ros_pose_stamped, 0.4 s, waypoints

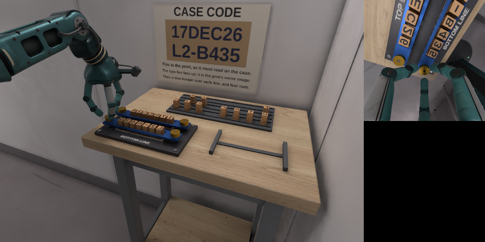R 397 322 63, -4 -3 -100, -79 -61 5, 31, tips 0 -24 153, 20 12 153, -21 12 152. Base. Camera 371 -286 354, 34 80 -50, 92 -40 -1
pose: {position: {x: 0.3967, y: 0.3218, z: 0.0628}, orientation: {x: 0.896, y: -0.444, z: -0.011, w: 0.024}}
gripper: {position: 0.0314}
thumb: {thumb_x: 0.0000, thumb_y: -0.0242, thumb_z: 0.1527}
index: {index_x: 0.0204, index_y: 0.0118, index_z: 0.1529}
middle: {middle_x: -0.0209, middle_y: 0.0121, middle_z: 0.1524}
base: {forward: 0.0000, left: 0.0000, turn_left: 0.000}

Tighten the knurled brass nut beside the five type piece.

pose: {position: {x: 0.3960, y: 0.3212, z: 0.0540}, orientation: {x: 0.896, y: -0.443, z: -0.012, w: 0.023}}
gripper: {position: 0.0215}
thumb: {thumb_x: 0.0000, thumb_y: -0.0189, thumb_z: 0.1526}
index: {index_x: 0.0152, index_y: 0.0087, index_z: 0.1529}
middle: {middle_x: -0.0169, middle_y: 0.0101, middle_z: 0.1524}
base: {forward: 0.0001, left: 0.0000, turn_left: 0.000}
